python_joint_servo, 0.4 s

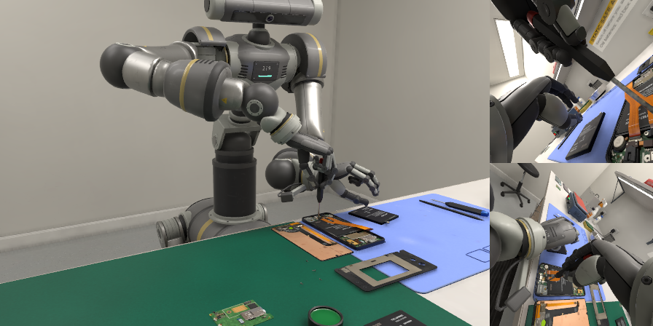R joints 112 54 -101 101 100 -34 -25, 672 -137 84, 12 9 -99, 45 88 14, 0, tips 13 34 103, 22 47 106, 5 46 105, -8 36 47, -19 35 43. L joints 54 -11 -52 72 -77 -88 75, 704 -28 50, 63 53 -56, -52 -25 -82, 19, tips 13 -24 104, 20 -55 105, 6 -55 105, -8 -34 56, -18 -32 50. Torso joints 162. Camera 1250 -619 298, -86 46 -23, 48 88 0
right.servo_j([1.957, 0.939, -1.756, 1.760, 1.737, -0.589, -0.429])
right.gripper.move(0.000)
right.move_thumb(0.013, 0.034, 0.103)
right.move_index(0.022, 0.047, 0.106)
right.move_middle(0.005, 0.046, 0.105)
right.move_ring(-0.008, 0.036, 0.047)
right.move_little(-0.019, 0.035, 0.043)
left.servo_j([0.936, -0.198, -0.904, 1.253, -1.336, -1.537, 1.316])
left.gripper.move(0.019)
left.move_thumb(0.013, -0.024, 0.104)
left.move_index(0.020, -0.055, 0.105)
left.move_middle(0.006, -0.055, 0.105)
left.move_ring(-0.008, -0.034, 0.056)
left.move_little(-0.018, -0.032, 0.050)
torso.move(0.162)

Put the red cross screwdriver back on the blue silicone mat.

right.servo_j([1.928, 0.952, -1.758, 1.764, 1.735, -0.555, -0.453])
right.move_thumb(0.015, 0.046, 0.099)
right.move_index(0.019, 0.037, 0.102)
right.move_middle(0.004, 0.040, 0.102)
right.move_little(-0.018, 0.035, 0.043)
left.servo_j([0.940, -0.199, -0.903, 1.253, -1.336, -1.536, 1.314])
left.move_thumb(0.013, -0.023, 0.104)
left.move_index(0.021, -0.055, 0.105)
left.move_ring(-0.008, -0.034, 0.055)
torso.move(0.161)
